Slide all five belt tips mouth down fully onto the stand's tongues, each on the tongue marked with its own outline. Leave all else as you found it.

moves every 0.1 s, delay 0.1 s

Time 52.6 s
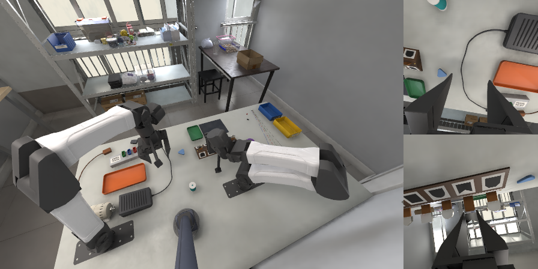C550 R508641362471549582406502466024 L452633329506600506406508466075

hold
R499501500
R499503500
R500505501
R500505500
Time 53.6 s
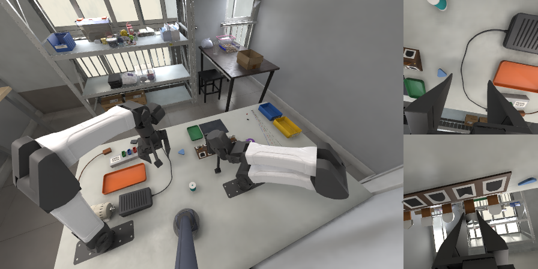C550 R508643362471549582406501466024 L452633329506600506406508466075

R500506499
R500507499
R500507500
R500506500
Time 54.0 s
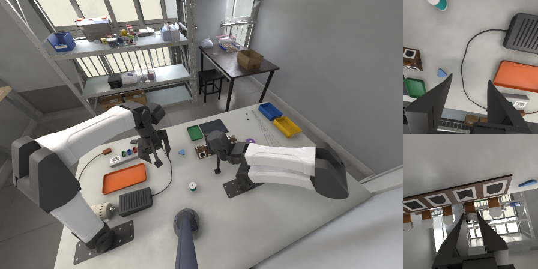C550 R508644362471549582406501466024 L452633329506600506406508466075

hold
hold
R499501500500499501515
hold
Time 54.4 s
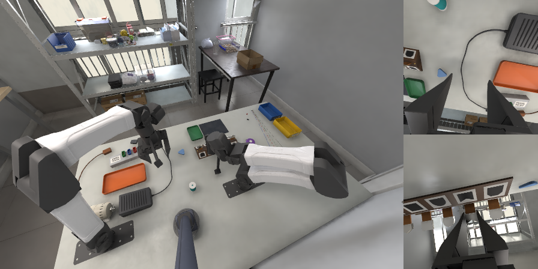C550 R508645362471548582406501466026 L452633329506600506406508466075

R500500500
hold
hold
hold
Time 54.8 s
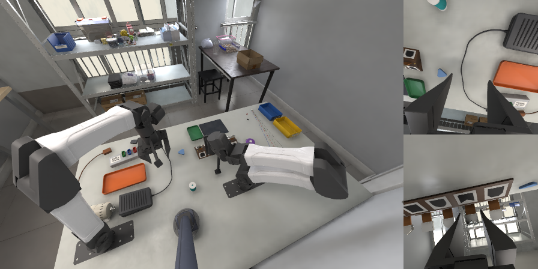C550 R508645362470549582406501465039 L452633329506600506406508466075

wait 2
R500498500
R500495500
R499488500499500499500
R499481499497500498500
R500474499492500496500
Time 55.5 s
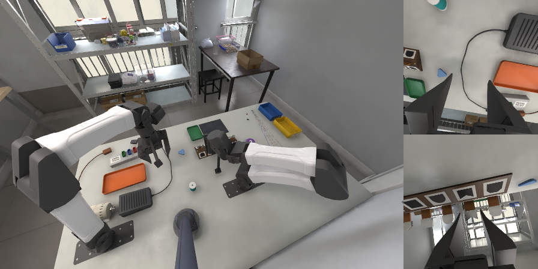C550 R507641362471550582406501465039 L452633329506600506406508466075

R500472497487499494500
R501471495483500493500
R503474494481500493500
R504481494485501494500
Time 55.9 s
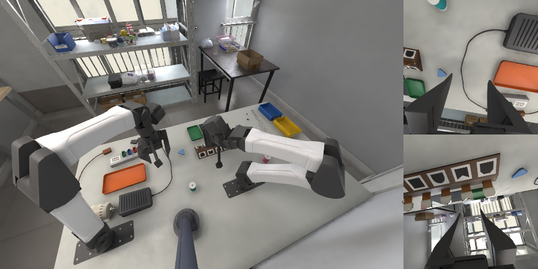C550 R507632362474564572406502465039 L452633329506600506406508466075

R503488496490501497500
hold
R500498499498500500500
R500500499
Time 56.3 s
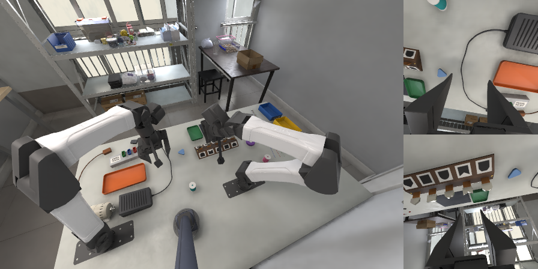C550 R508628361477573564406502465039 L452633329506600506406508466075

hold
hold
hold
hold
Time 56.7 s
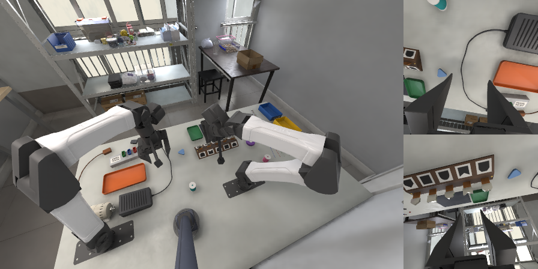C550 R508628361477573564406502465039 L452633329506600506406508466075

hold
hold
hold
hold
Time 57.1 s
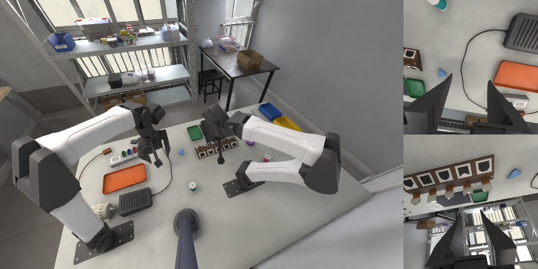C550 R508628361477573564406502465039 L452633329506600506406508466075

done
